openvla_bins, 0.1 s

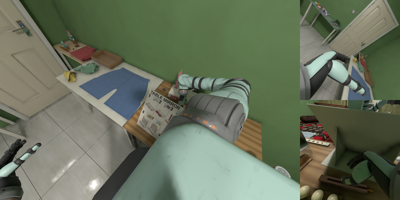R 248 74 693, 47 77 44, -68 63 -37, 34, tips 13 16 104, 18 62 105, 3 63 106. L -387 141 316, 17 -78 60, 95 -3 -31, 81, tips 13 10 103, 18 -89 104, 3 -89 105. Base. Head -51 50. Camera 712, 4 -62 -79

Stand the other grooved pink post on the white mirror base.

130 129 127 124 117 123 108 128 128 128 128 128 128 128 128 128 128 128 128 128 128 128 255 128 128 128 128 128 128 128 128 128 128 128 128 128 128
